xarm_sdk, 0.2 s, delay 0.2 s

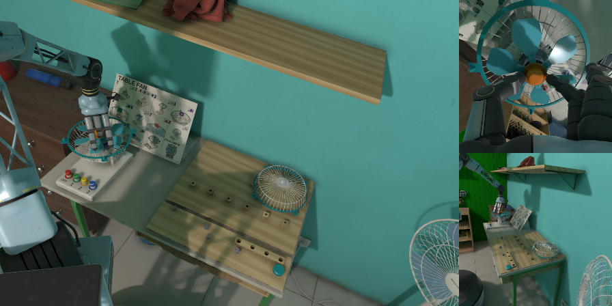R 733 -21 209, -3 -1 -100, -97 -24 4, 41, tips 0 -32 176, 30 102 173, 0 32 179, -30 102 173. Camera -314 -244 1151, 67 -22 -71, -18 -97 14
arm.set_servo_cartesian([733.5, -21.0, 209.2, 177.9, -0.1, -75.8])
arm.set_gripper_position(227)
arm.move_thumb(0.0, -32.3, 175.7)
arm.move_index(30.3, 102.1, 173.4)
arm.move_middle(0.0, 31.8, 178.9)
arm.move_ring(-30.3, 102.3, 173.3)

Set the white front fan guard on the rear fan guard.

arm.set_servo_cartesian([733.1, -23.0, 230.2, 177.9, -0.1, -75.8])
arm.set_gripper_position(246)
arm.move_thumb(0.0, -34.3, 175.7)
arm.move_index(30.3, 123.7, 157.8)
arm.move_middle(0.0, 32.9, 177.8)
arm.move_ring(-30.3, 123.4, 157.7)
